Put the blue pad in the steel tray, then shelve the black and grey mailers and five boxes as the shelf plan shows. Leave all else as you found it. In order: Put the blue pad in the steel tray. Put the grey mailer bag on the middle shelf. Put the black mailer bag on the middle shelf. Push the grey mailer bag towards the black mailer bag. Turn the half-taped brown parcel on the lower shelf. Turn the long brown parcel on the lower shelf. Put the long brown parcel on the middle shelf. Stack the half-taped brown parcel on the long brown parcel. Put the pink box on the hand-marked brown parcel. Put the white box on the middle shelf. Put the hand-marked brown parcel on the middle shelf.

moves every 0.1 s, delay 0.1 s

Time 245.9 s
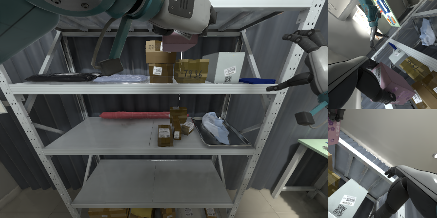C522 R585499339487500599500400500096t516475615i521618617m504619618e634547238 L509481324500494600400500500069t516494625i521411626m504410625e417505286 E500522

B504477501
hold
hold
hold
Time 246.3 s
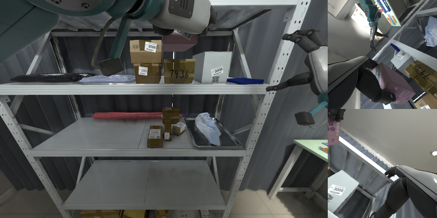C522 R585499339486500599500400500096t516475615i521618617m504619618e634547237 L509481324500494600400500500069t516494625i521411626m504410625e417504285 E500522

hold
hold
hold
hold
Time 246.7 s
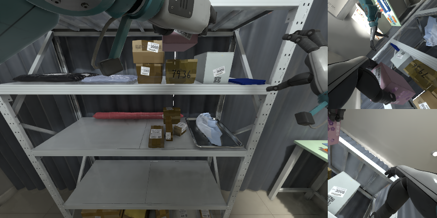C522 R585499339487500599500400500096t516475615i521618617m504619618e635547238 L509481324500494600400500500069t516494625i521411626m504410625e418505286 E500522

L502499508
L509498518500501500500
L516497532500501501500
L518496543500501501500
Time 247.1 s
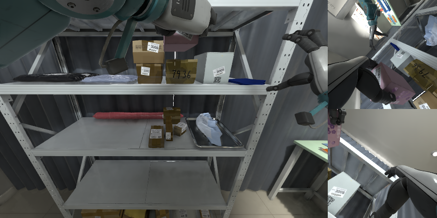C522 R585499339487500599500400500096t516475615i521618617m504619618e635547238 L510480328500494600400500500069t516494625i521411626m504410625e420505287 E500522

L517497553500501501500t499471497
L516498559
L513501563
L509503563
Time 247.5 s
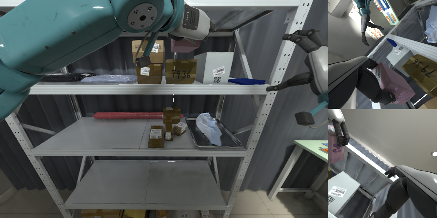C522 R585499339487500599500400500096t516475615i521618617m504619618e635547238 L517479348501495600400499501069t515494625i521411626m504410625e429509291 E500522

L504505557501500499500e523508507
L501507548
L500508534501499499500
L500509522
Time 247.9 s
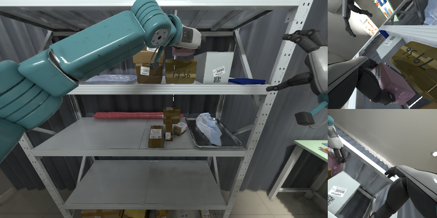C522 R585499339487500599500400500096t516475615i521618617m504619618e635547238 L520481372501495600400500501069t515494625i521411626m504410625e439512294 E500522

L500509511
L499509505
L499506502
Lt502470497
